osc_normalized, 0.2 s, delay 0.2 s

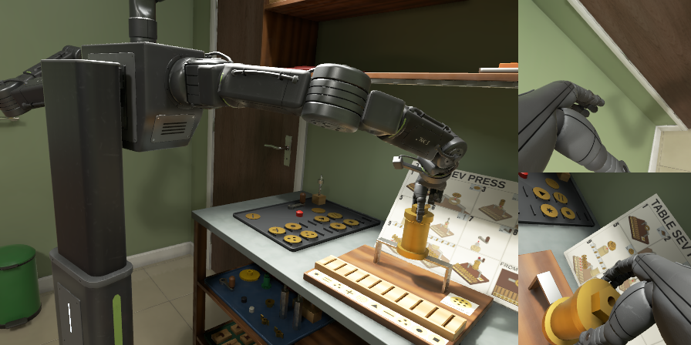R 389 -603 1031, -2 -1 -100, 96 27 -2, 58, tips 12 4 105, 20 74 105, 6 75 105, -8 33 51, -17 33 46. L 293 609 1241, 31 14 -94, -85 -40 -34, 81, tips 13 10 103, 18 -89 104, 3 -90 105, -11 -90 102, -24 -88 86. Base. Camera -476 -766 1304, 78 58 -24, 61 -79 6

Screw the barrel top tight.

[0.000, -0.005, 0.004, 0.006, -0.004, -0.554, -0.08, 0.000, 0.000, 0.000, 0.000, 0.000, 0.000, 0.000, 0.000, 0.000, -0.006, 0.005, -0.007, -0.002, 0.007, -0.011, 0.000, 0.000, 0.000, 0.000, 0.000, 0.000, -1.00, 0.000, 0.000, 0.000, 0.000, 0.000, 0.000, 0.000, 0.000, 0.000, 0.000, 0.000, 0.000, 0.000, 0.000, 0.000, 0.000, 0.000, 0.000]
